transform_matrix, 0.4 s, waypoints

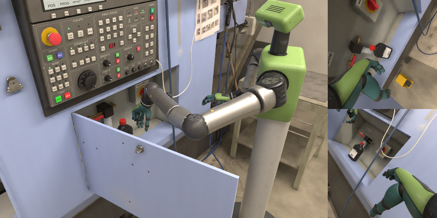R 358 -203 199, 51 9 -85, 84 15 52, 96, tips 15 -12 123, 21 105 124, 4 107 125, -13 107 122, -28 104 102. L 604 272 307, -7 37 -93, -76 59 29, 53, tips 15 -13 124, 24 -80 126, 7 -81 126, -10 -41 66, -21 -39 60. Camera 99 1254 1069, 32 -80 -51, -93 -36 -1
right matrix: -0.173 0.840 0.514 0.358 0.985 0.150 0.087 -0.203 -0.004 0.522 -0.853 0.199; gripper: 0.096; thumb: 0.015 -0.012 0.123; index: 0.021 0.105 0.124; middle: 0.004 0.107 0.125; ring: -0.013 0.107 0.122; little: -0.028 0.104 0.102
left matrix: -0.651 -0.756 -0.069 0.604 -0.720 0.587 0.370 0.272 -0.240 0.291 -0.926 0.307; gripper: 0.053; thumb: 0.015 -0.013 0.124; index: 0.024 -0.080 0.126; middle: 0.007 -0.081 0.126; ring: -0.010 -0.041 0.066; little: -0.021 -0.039 0.060

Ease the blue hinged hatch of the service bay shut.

right matrix: -0.173 0.840 0.514 0.358 0.985 0.150 0.086 -0.203 -0.004 0.522 -0.853 0.199
left matrix: -0.523 -0.798 -0.301 0.551 -0.853 0.485 0.194 0.364 -0.009 0.358 -0.934 0.418; thumb: 0.015 -0.012 0.125; little: -0.021 -0.039 0.059
